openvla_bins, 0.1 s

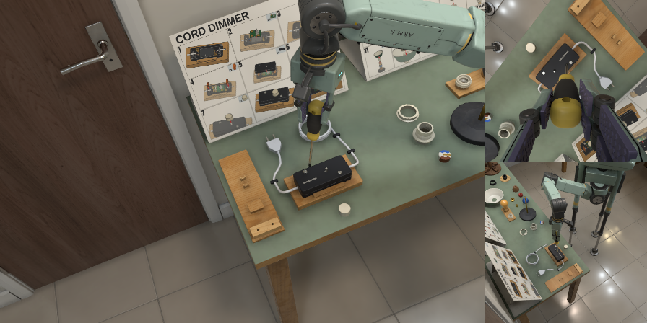R 144 -99 913, 9 57 82, -88 -34 33, 31. Base. Camera 966, -15 -58 -80

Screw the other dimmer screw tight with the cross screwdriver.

126 129 128 125 106 95 0 128 128 128
